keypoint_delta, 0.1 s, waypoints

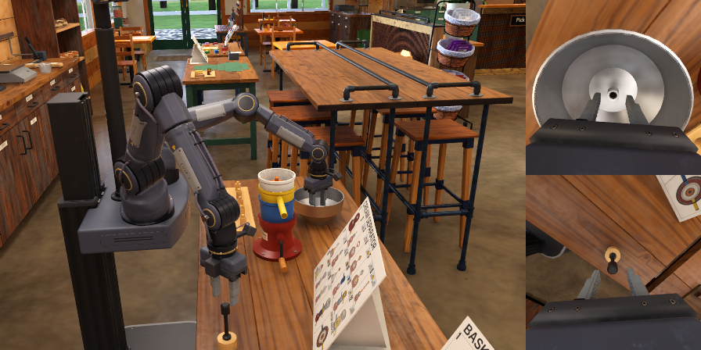R -102 705 999, 0 100 0, 76 0 -65, 48. L 196 805 1710, 0 100 0, -77 0 -64, 46. Base. Camera 1602, -1 37 93, 100 2 0

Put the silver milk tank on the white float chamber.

R500499500500501498499501498 L500522499501500501500499502 B500499500
